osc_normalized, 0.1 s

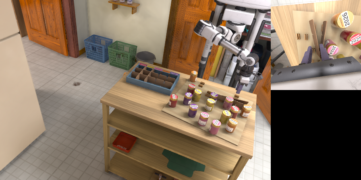R 666 136 959, -1 -1 -100, 99 14 -1, 26. Base. Camera 1989 -33 1783, -74 -30 -60, -42 91 6

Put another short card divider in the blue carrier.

[-0.002, 0.009, -0.014, 0.003, -0.004, -0.003, 0.52, 0.000, 0.000, 0.000]
